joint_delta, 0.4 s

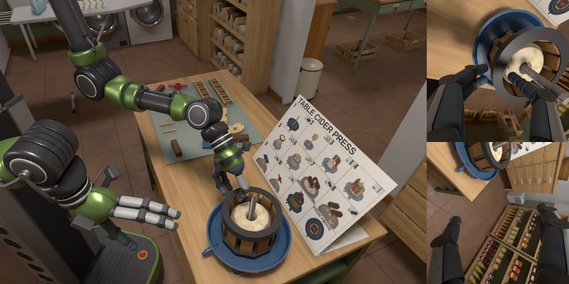R joints -8 -17 133 0 -106 0, 458 -170 295, 76 10 -64, 63 9 77, 126, tips 0 -75 146, 12 74 147, -12 74 147. L joints -13 5 91 24 -47 150, 580 64 163, 18 -12 -98, 80 -55 21, 34, tips 0 26 145, 12 -25 146, -12 -25 146. Torso joints 822. Base. Camera 639 -407 773, -18 72 -67, 97 25 1

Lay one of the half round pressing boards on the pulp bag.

Rt500500500i500500500m500500500 L528485581468437545501t500500500i500499500m500500500 B500500500
